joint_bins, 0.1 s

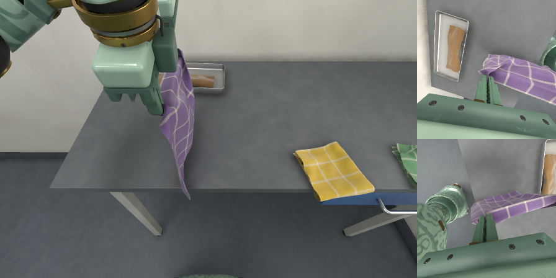R joints 136 -1 -98 95 146 -95 30, 383 83 1125, 17 2 -99, 99 1 17, 3. L joints 106 15 -72 74 132 -135 18, 577 82 1119, 17 1 -99, -99 -1 -17, 3. Torso joints 297. Base. Head 0 52. Camera 158 0 1325, 61 0 -79, 0 -100 0

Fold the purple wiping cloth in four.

124 134 127 135 124 131 127 13 126 122 127 123 125 130 128 14 128 128 128 128 128 128
